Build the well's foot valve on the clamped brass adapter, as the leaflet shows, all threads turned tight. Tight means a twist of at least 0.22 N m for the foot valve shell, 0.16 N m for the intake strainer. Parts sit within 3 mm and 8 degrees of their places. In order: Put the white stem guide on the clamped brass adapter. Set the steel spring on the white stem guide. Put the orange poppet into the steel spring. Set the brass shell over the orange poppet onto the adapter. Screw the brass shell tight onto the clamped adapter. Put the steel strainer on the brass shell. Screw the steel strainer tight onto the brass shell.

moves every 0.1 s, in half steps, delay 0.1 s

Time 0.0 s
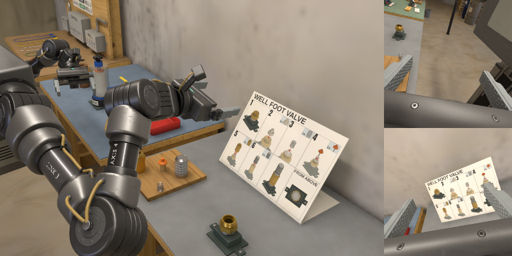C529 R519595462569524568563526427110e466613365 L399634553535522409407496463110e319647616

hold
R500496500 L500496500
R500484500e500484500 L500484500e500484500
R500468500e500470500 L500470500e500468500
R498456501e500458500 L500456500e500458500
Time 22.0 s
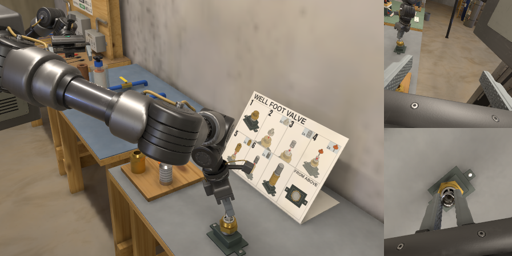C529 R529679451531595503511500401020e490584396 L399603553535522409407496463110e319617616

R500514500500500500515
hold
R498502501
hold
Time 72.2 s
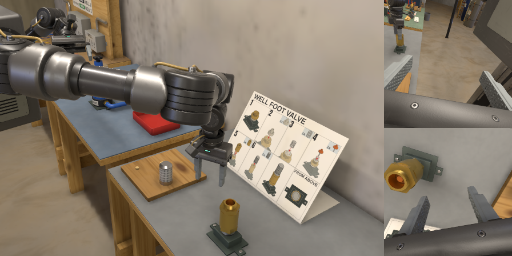C529 R513665470501600500407500538063e498574414 L399603553535522409407496464110e319617616

R457506554500406500500e508498550
R456506553500406500500e507496552
R458504552500404500500e506498555
R458506550498406501500e505496551
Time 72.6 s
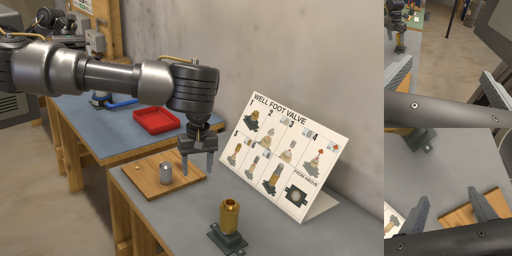C529 R503667483500600500408500461063e500574427 L399603553535522409407496464110e318616616

R456506553500406500500
R457504554500406500500
R459504554500406500500
R458506550500406500500
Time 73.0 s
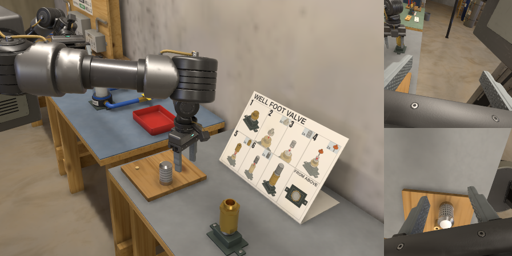C529 R496668493500600500447500415063e501574436 L399603553535522409407496463110e319617616

R456506551500404500500e494494565
R456506553500406500500
R458504552500408500500
R458506550498406501500
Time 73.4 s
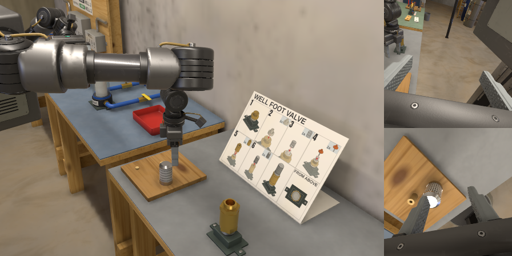C529 R485669505501600500523500403063e500573453 L399603553535522409407496464110e319617616

R461512547500414500500
R467518541500428500500
R479522524500454500500
R491522511500478500500
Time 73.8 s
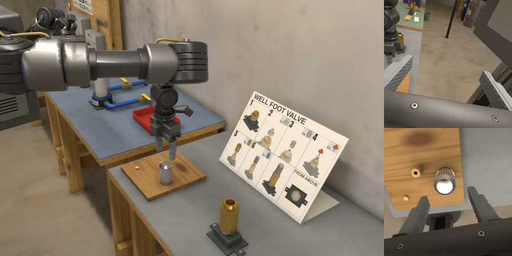C529 R479673514501600500568499427063e497575464 L399603553535522409407496463110e319617616

R499516503
hold
hold
hold
